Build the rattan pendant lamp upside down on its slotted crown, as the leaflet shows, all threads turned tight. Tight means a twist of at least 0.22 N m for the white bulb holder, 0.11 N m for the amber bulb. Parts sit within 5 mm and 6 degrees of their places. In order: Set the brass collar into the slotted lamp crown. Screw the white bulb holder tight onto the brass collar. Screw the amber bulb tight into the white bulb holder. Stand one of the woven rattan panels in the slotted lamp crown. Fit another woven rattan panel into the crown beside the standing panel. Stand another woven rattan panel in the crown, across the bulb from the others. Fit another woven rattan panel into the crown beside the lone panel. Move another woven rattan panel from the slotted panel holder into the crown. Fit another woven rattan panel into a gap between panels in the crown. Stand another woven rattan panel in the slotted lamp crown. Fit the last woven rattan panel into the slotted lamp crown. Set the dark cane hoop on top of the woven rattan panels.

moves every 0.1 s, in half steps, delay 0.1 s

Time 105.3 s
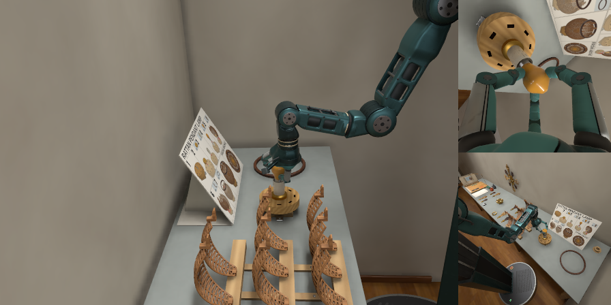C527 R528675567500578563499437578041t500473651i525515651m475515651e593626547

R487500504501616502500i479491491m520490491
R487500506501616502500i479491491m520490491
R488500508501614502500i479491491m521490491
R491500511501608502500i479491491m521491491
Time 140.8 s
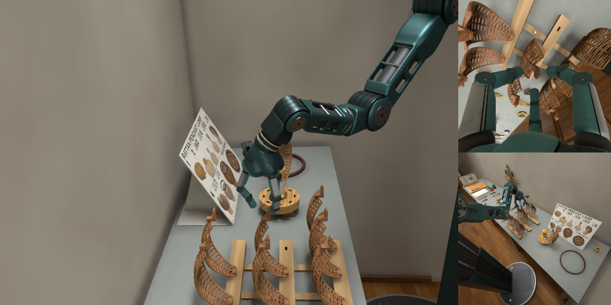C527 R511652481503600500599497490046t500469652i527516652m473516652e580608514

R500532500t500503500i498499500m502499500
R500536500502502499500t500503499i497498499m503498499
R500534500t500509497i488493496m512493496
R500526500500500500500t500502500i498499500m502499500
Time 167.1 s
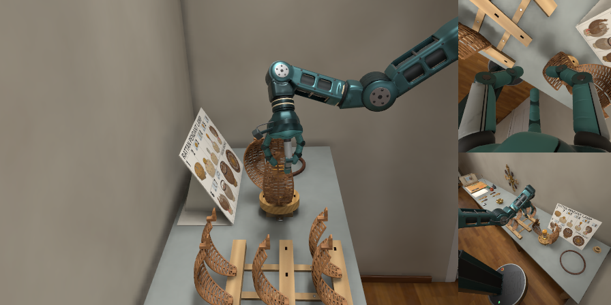C527 R528646521500600504494496600046t500469652i527516652m473516652e591602531

R500500500
hold
B499500500
B490500500
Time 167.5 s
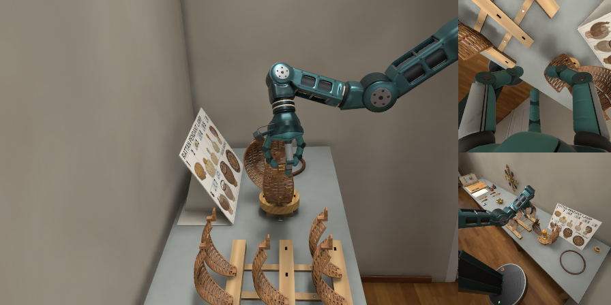C527 R528647520500600503493497600046t500469652i527516652m473516652e591602531

B476500500
B463500500
B461500500
B470500500
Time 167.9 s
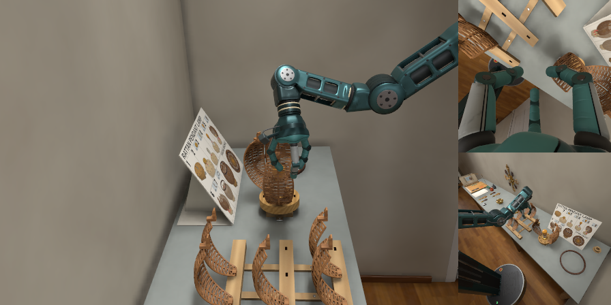C527 R533648515500600502493498600046t500469652i527516652m473516652e598602525

hold
R491506511499500498500
hold
hold
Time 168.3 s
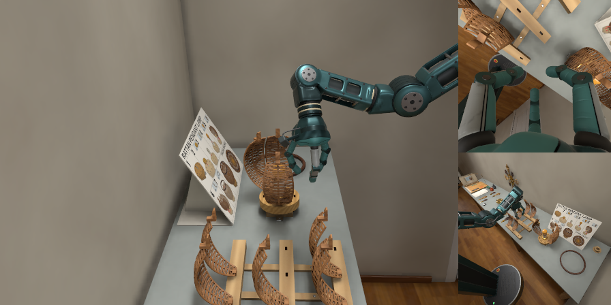C527 R542646508499600503493496600046t500469652i527516652m473516652e604602520

hold
R511494488
hold
hold
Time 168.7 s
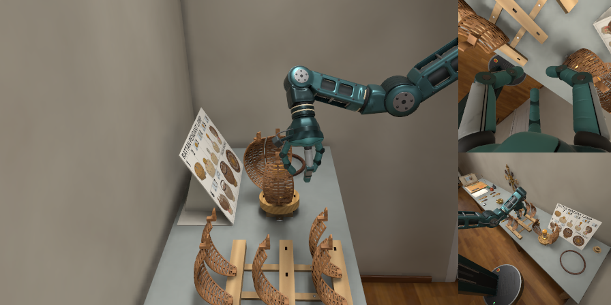C527 R540647510500600503493497600046t500469652i527516652m473516652e603602520

hold
hold
R499500498
R505496477500494500500
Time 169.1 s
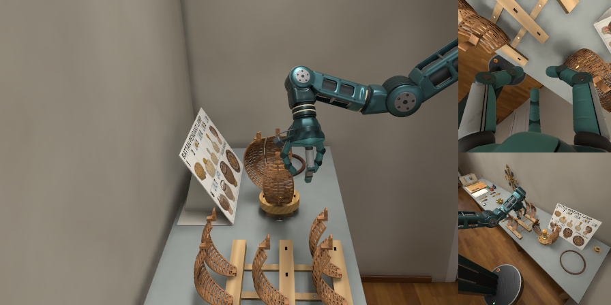C527 R540647510500600503493497600046t500469652i527516652m473516652e603602520

R508494453499488498500
R509492428497482497500
R507494412495476497500
R510496400495472497500
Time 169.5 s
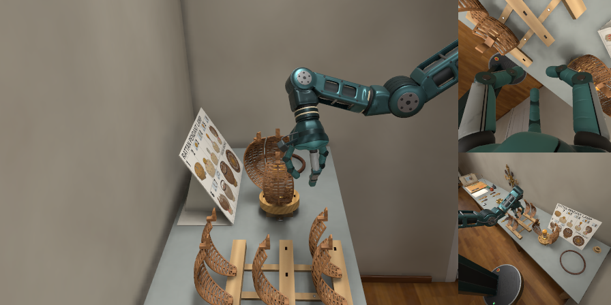C527 R542646498502600502483499598046t500469652i527516652m473516652e602601513

R512500400497470497500
R514506418497472497500
R513514443497478499500
R508522472498488501500
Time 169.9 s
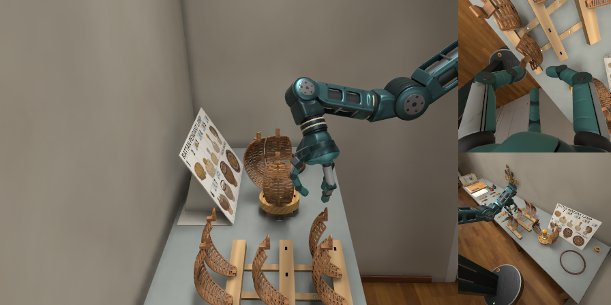C527 R544646481503600500465501593046t500469652i527516652m473516652e601598506

R502526493
R499518503
hold
hold
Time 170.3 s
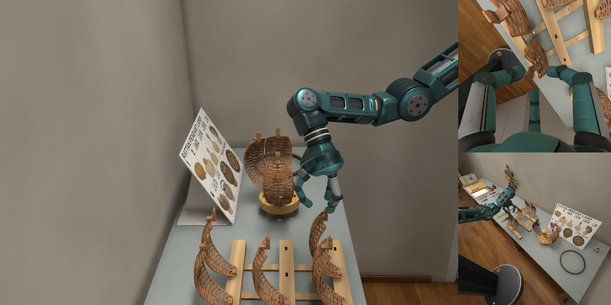C527 R545651477503600500459502591046t500469652i527516652m473516652e601598504

hold
hold
hold
R503506501
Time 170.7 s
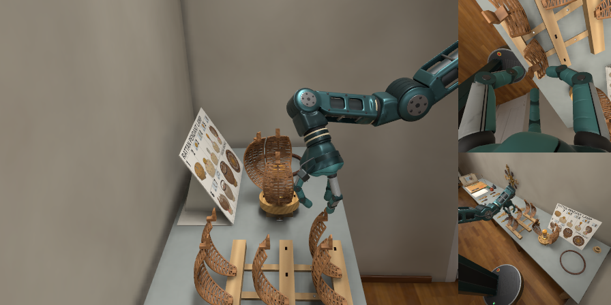C527 R545651477503600499460502591046t500469652i527516652m473516652e601598504

R504514499
R504524499
R501532497t500503500i499499500m502499500
R502536499t500502499i498499499m503498499
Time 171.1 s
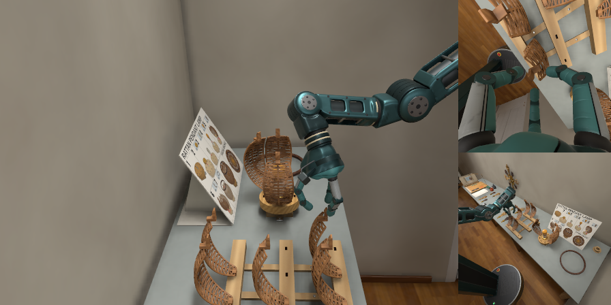C527 R546654477503600500460502591046t500469652i527516652m473516652e602599504

R500534500t500509497i489494496m511493496
R500528500t500502500i497498500m502499500
R500518500t500505499i494497499m506497498
R500508500t500497502i503502503m496502502
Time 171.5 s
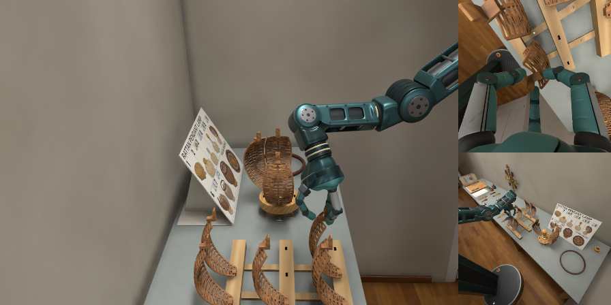C527 R546661477503600499460502591031t500475651i521512650m480512650e602599504

hold
hold
Rt500502500i498499500m501500501
Rt500505500i495497500m503498501
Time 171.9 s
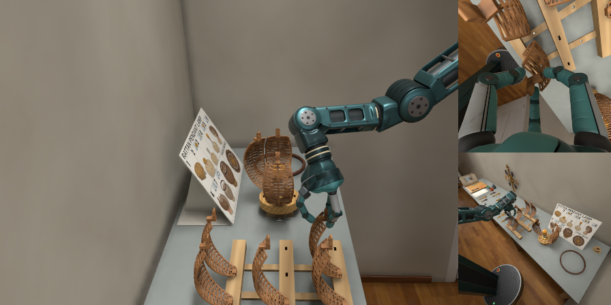C527 R546662477503600499460502591037t500473652i523513653m477513652e602599503

Rm504498500
Rt500505500i496497500m505497500
Rt500505500i495497500m505497500
Rt500505500i495497500
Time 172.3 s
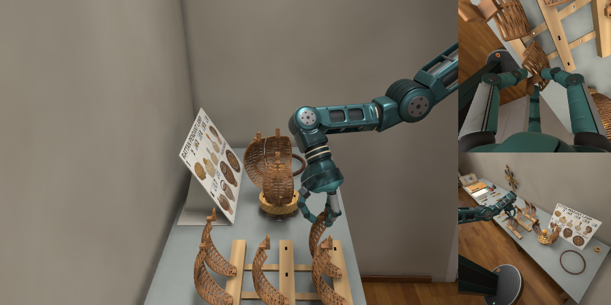C527 R546662477503600499460502591028t500478652i519511653m480511653e602599503

Rt500505500i499500500m505497500
Rt500505500m505497499
Rt500505500m506497499
Rt500501500m505497500
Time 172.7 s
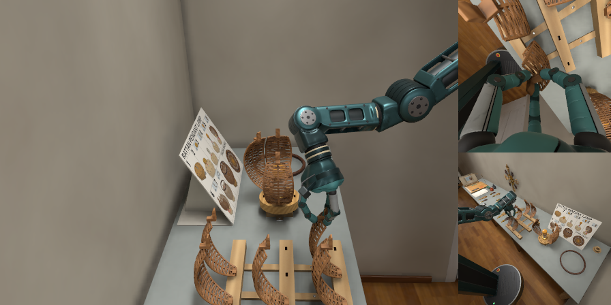C527 R546662477503600499460502591019t500484653i518510653m485508653e602599503

Rt500507496i488493494m510494495
Rt500515491i478487487m519489487
Rt500522487i471483481m526485480
Rt500520488i473484482
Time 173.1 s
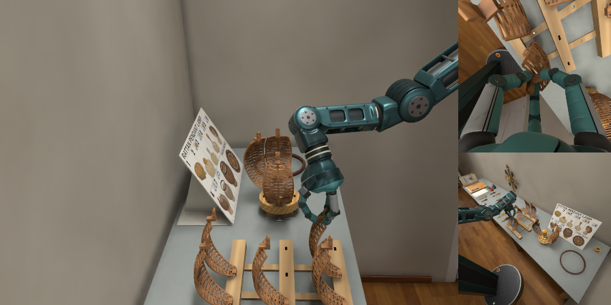C527 R546662477503600500460502592015t500486651i516509652m487507652e602599503

Rm525486482
Rt500519489
hold
R500498500
R500484500
R500466500
R500450500t500517491i477486485m522487485
R501446502500498500500t500513493i481489489m518490489
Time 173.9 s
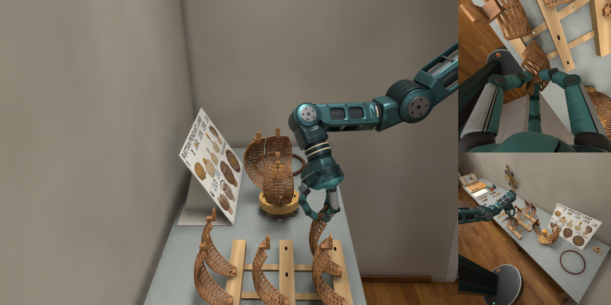C527 R546657477503600500460502592014t500486651i516509652m487507652e602599504

R494448506501494502500
R485456513501486504500
R474470523502476508500
R465486534506464511500
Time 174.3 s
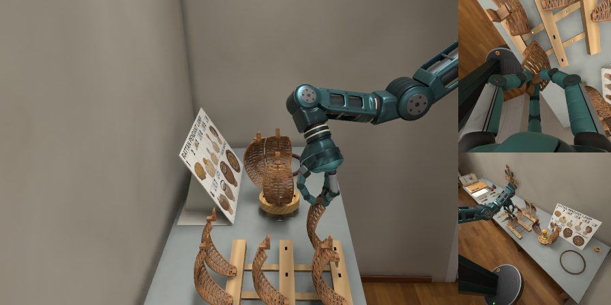C527 R544647479501600500453500588015t500486651i516509652m487507652e599595504

R460500544507450515500
R459510551506438519500t500514493i480488488m519489488
R466516557507428521500t500515492i479487487m520488486
R471518560509420520500t500517491i476486485m523487484
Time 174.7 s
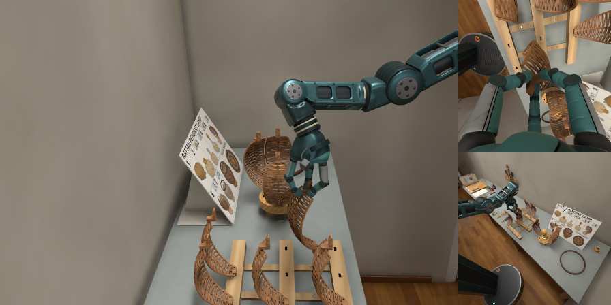C527 R535648488488599502424490564015t500486651i516509652m487507652e593585506

R480518561510416518500t500519489i474485483m525486482
R487518563511412513500
R495514563513410506500
R503506562515410501500
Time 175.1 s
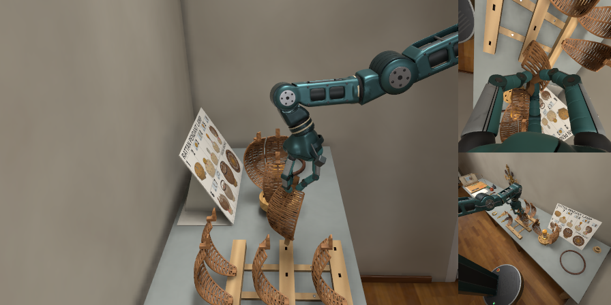C527 R530651500477597498404478515014t500486651i515509652m487507652e592582509

R512500565515410493500
R519498567514412485500
R526490569512414479500
R531486570512418477500
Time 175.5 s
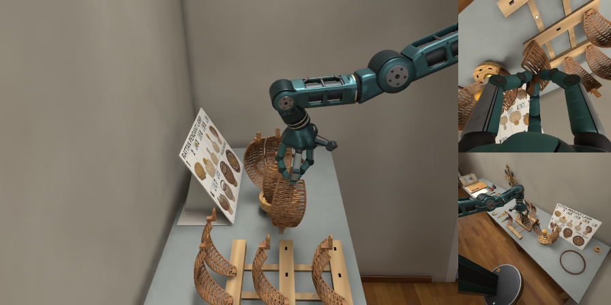C527 R533652516486599494418485444014t500486651i515509652m487507652e592583512

R536484574509426476500
R541484575508434479500
R540484571508448485500
R535484564506466494500
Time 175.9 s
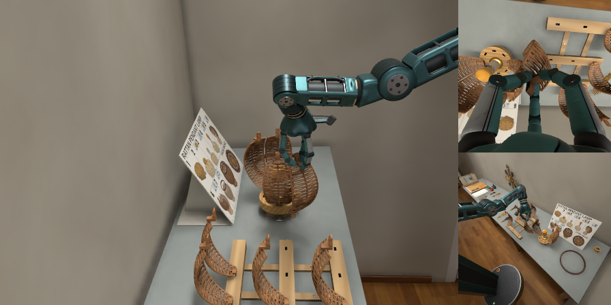C527 R540649530503600497452499412014t500486651i515509652m487507652e596590515

R527486559506484505500
R519490553506498513500
R506498540504504513500
R497504530501508508500
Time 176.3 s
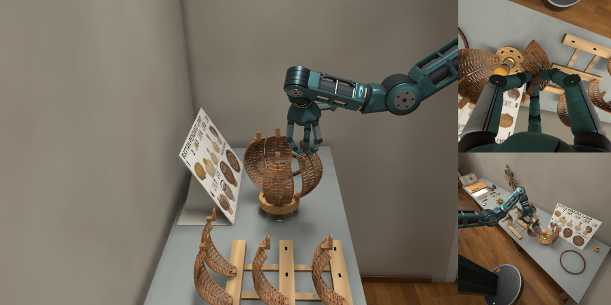C527 R545646543501600502465502406014t500486651i515509652m487507652e603602520

R489510525
R485512519
hold
hold
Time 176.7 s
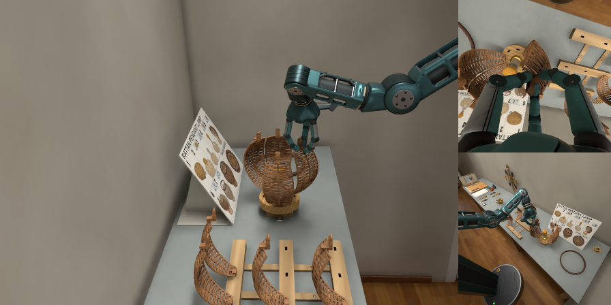C527 R544647549498600502462501407014t500486651i515509652m487507652e603601523

hold
R502500499
R500502500
R496504501
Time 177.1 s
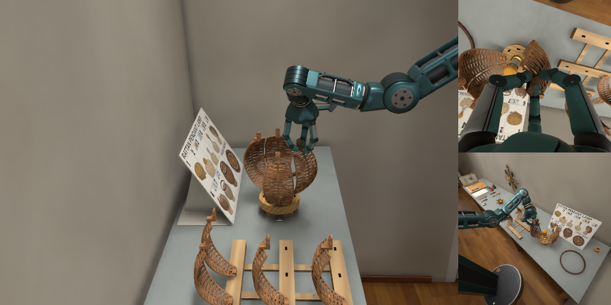C527 R543648549498600502462501407014t500486651i515509652m487507652e603601523

R494506500
R496508499
R498506501
R500504500
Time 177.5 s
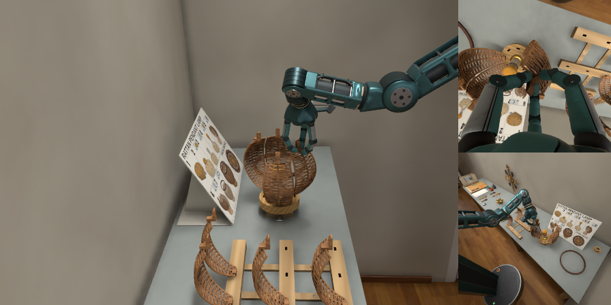C527 R542649549498600502462501408014t500486651i515509652m487507652e602600523

hold
R500502500
hold
hold
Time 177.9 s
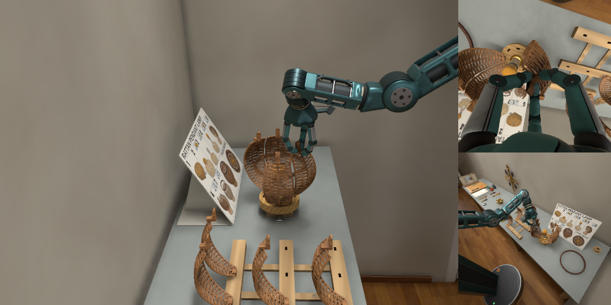C527 R542650549498600502462501407014t500486651i515509652m487507652e602600523

R500502500
R502504499
R502506499
hold
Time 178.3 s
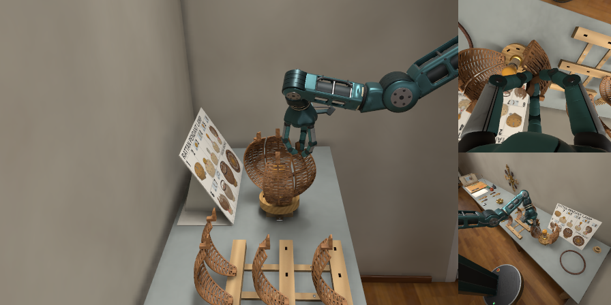C527 R543650549498600502462501407014t500486651i515509652m487507652e602600523

hold
hold
R500510500
R500520500
R500522500
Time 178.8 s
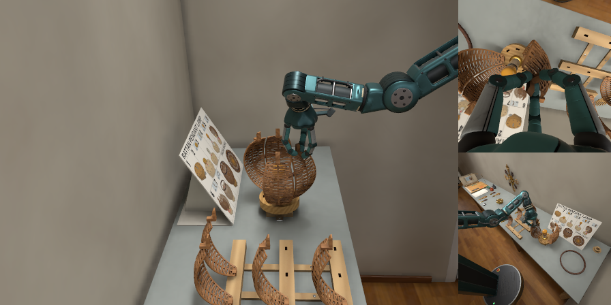C527 R543653549498600502462501407014t500486651i515509652m487507652e602600523

R500516500
R500510500
Ri475484483m525485481
hold
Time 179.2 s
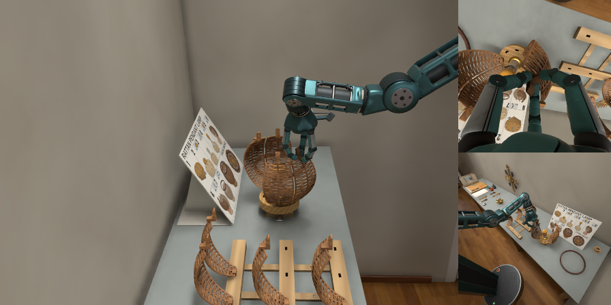C527 R542655549498600502462501408014t500486651i516509652m487507652e602600523

hold
Rt500514493i481488488m520488487
Rt500505498i493496497m507496497
Rt500499500i501500500m499500500
Rt500499500m499501500
Rt500498500i501501500m499501500
Rt500498500i501501500m498501500
Rt500494500i504503500m494503500
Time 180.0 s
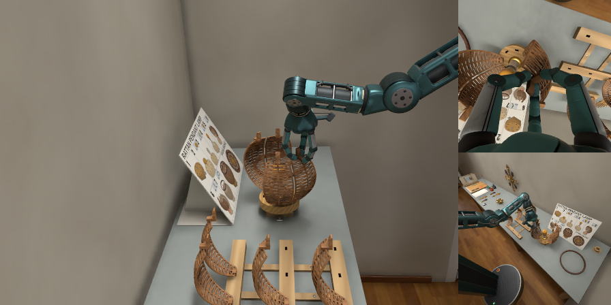C527 R542655549498600502462501407020t500483652i518510653m485508652e603600523

Rt500488500i508505499m490506499
Rt500488500m491505500
Rt500494501i503502500m495503501
hold
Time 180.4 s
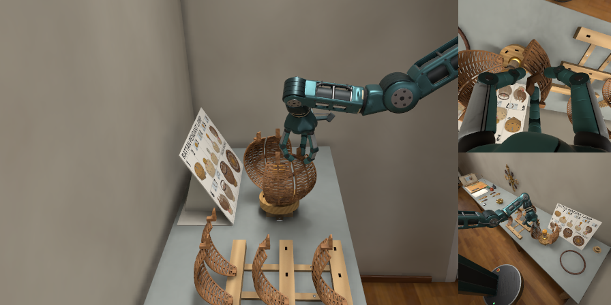C527 R542655549498600502462501407039t500472652i525514652m477513652e603600523

hold
R500496500t500497500i502501500m497502500
R500482500
R500464500
R500452500
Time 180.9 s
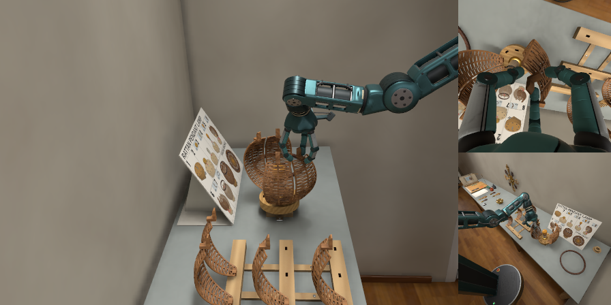C527 R542653549498600502462501407044t500469653i526515652m474515653e602600523

R500446500
R494450495502496499500
R484460488501496497500
R471476474497504499500
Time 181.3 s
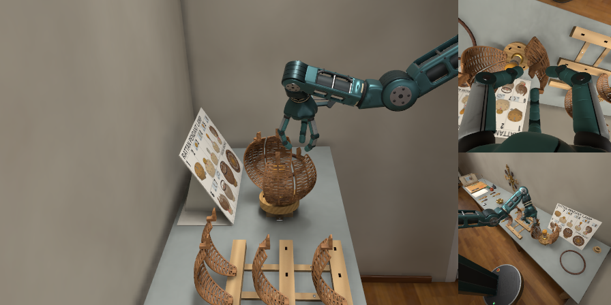C527 R542643549497600503463501407046t500469653i527515652m473516653e601599523

R461492458494518502500
R459510444492538509500
R458522436489556518500
R466530433486570523500
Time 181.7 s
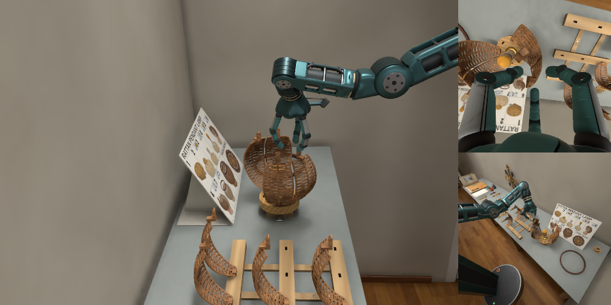C527 R534642538494600499446496416046t500469653i527515652m473516653e593585519

R471532436487580525500
R478532438486586523500
R483528440485590519500
R494524441485592513500
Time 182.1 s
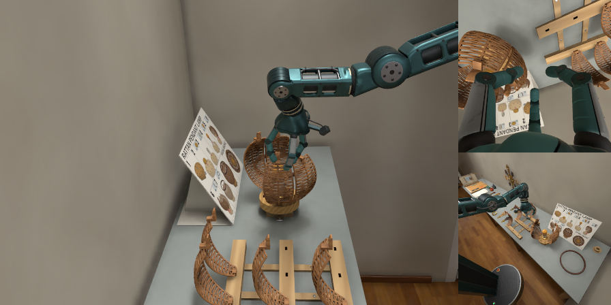C527 R528649524476597498411477460046t500469653i527515652m473516653e591581516

R500520441485594507500
R508514441485594499500
R517508442483594493500
R525502442486592488500
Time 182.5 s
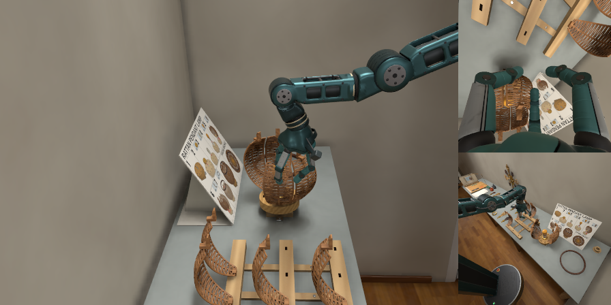C527 R528652511475597506407474528046t500469653i527515652m473516653e592583513

R532500442487588485500
R536494440489584485500
R545492437488580483500
R551486436487574485500
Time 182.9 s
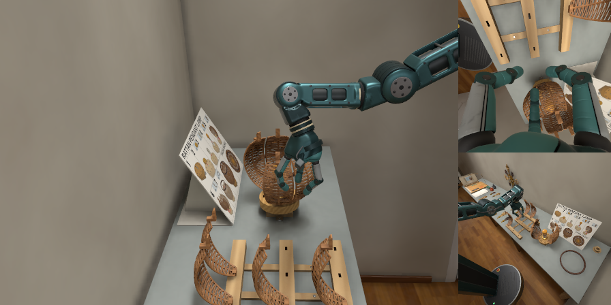C527 R535652500489599509436485575046t500469653i527515652m473516653e596591511

R556484440488568489500
R555484449489556493500
R547484458490544495500
R534486468492534496500
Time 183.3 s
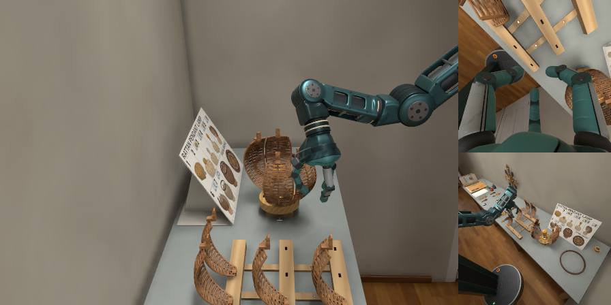C527 R548649486501600503482497598046t500469653i527515652m473516653e609608508

R522492478495524497500
R512496490
R503500497497502499500
R498500501
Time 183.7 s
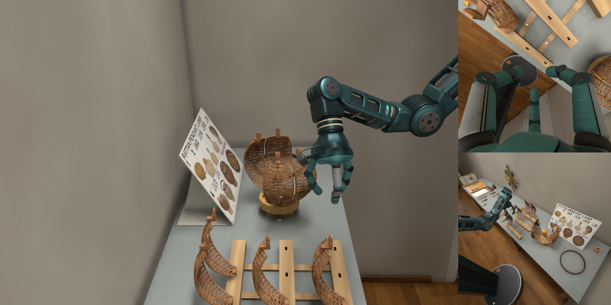C527 R552647482502600499496501600046t500469653i527515652m473516653e612611508

hold
B499500501
B497500509
B492500524
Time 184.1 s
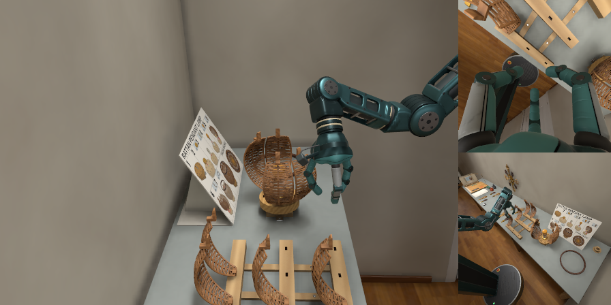C527 R552647482503600499495502600046t500469653i527515652m473516653e612611507

B486499542
R504498492 B481499556
B478499564
B477499568
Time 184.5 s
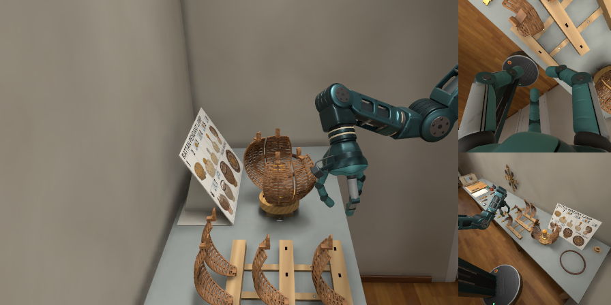C527 R560647461503600499482502598046t500469653i527515652m473516653e617611491

B477499568
B479499563
B483499552
B488499538
